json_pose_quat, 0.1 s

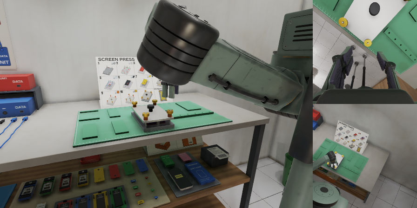R 517 196 154, 0 0 -100, 66 -75 0, 60. Base. Camera -40 462 284, 90 -33 -28, -34 -94 1
{"arm": {"position": [0.517, 0.196, 0.154], "rotation": [0.000, 0.936, 0.352, 0.000], "gripper": 0.060}, "base": [0.000, 0.000, 0.000]}

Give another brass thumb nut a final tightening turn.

{"arm": {"position": [0.504, 0.197, 0.178], "rotation": [0.000, 0.936, 0.353, -0.002], "gripper": 0.061}}
